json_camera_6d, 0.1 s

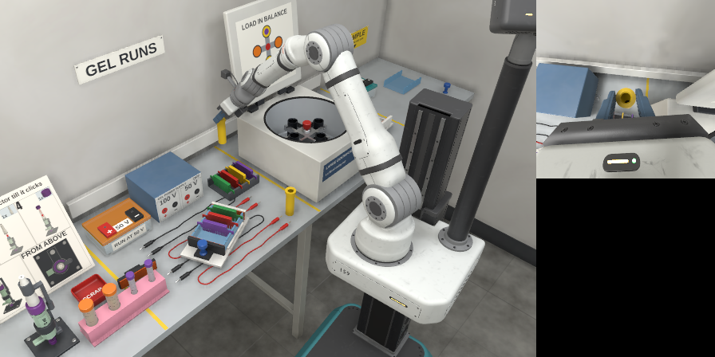R -162 -212 1660, -54 37 76, 54 -54 65, 35. Base. Camera 1117, 0 -78 -63
{"arm": {"position": [-0.162, -0.212, 1.660], "rotation": [-0.647, -0.757, -0.089, 0.540, -0.537, 0.648], "gripper": 0.035}, "base": [0.000, 0.000, 0.000]}

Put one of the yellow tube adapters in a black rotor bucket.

{"arm": {"position": [-0.129, -0.246, 1.634], "rotation": [-0.629, -0.775, -0.067, 0.576, -0.522, 0.629], "gripper": 0.032}, "base": [0.000, 0.000, 0.000]}
